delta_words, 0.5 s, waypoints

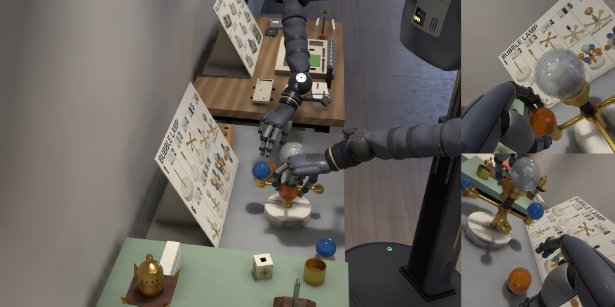R 147 966 1519, -19 94 -28, -53 -34 -78, 84, tips 15 -3 125, 24 96 125, 6 96 126, -10 40 66, -21 39 59. L 169 917 1261, -33 94 3, 94 33 -11, 43, tips 14 -16 124, 24 -75 125, 6 -75 125, -10 -43 56, -22 -42 51. Camera 1864, 1 54 84, 100 -2 0

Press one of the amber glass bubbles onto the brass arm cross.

R right 0 open 1t500499500m500500500r500500500l500500500 L right 0 tipaway 0 open 16t501510500i500490500m500490500r500500501l500500501
